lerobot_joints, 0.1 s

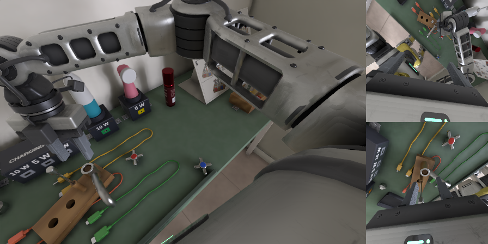R joints 94 1 -95 81 -73 83 107, 376 93 150, -19 9 -98, -46 -89 1, 46. L joints 151 22 -89 83 -32 115 -61, 260 70 528, 0 0 -100, 68 -73 0, 110. Torso joints 480. Base. Head -30 50. Camera 106 -39 466, 55 -32 -77, -51 -86 0
{"right_j1.pos": 94.2, "right_j2.pos": 0.8, "right_j3.pos": -94.6, "right_j4.pos": 81.4, "right_j5.pos": -73.4, "right_j6.pos": 82.8, "right_j7.pos": 106.5, "right_grip.pos": 42, "left_j1.pos": 150.7, "left_j2.pos": 21.8, "left_j3.pos": -88.9, "left_j4.pos": 83.4, "left_j5.pos": -32.4, "left_j6.pos": 115.0, "left_j7.pos": -60.8, "left_grip.pos": 100, "t1.pos": 479.9, "forward.pos": 0.0, "left.pos": 0.0, "turn_left.pos": 0.0, "pan.pos": -30.4, "tilt.pos": 50.2}

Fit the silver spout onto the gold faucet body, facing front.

{"right_j1.pos": 91.6, "right_j2.pos": 0.1, "right_j3.pos": -96.6, "right_j4.pos": 79.2, "right_j5.pos": -75.3, "right_j6.pos": 80.9, "right_j7.pos": 105.0, "right_grip.pos": 42, "left_j1.pos": 150.7, "left_j2.pos": 21.8, "left_j3.pos": -88.9, "left_j4.pos": 83.4, "left_j5.pos": -32.4, "left_j6.pos": 115.0, "left_j7.pos": -60.7, "left_grip.pos": 100, "t1.pos": 479.9, "forward.pos": -0.1, "left.pos": 0.0, "turn_left.pos": 0.0, "pan.pos": -30.5, "tilt.pos": 50.2}
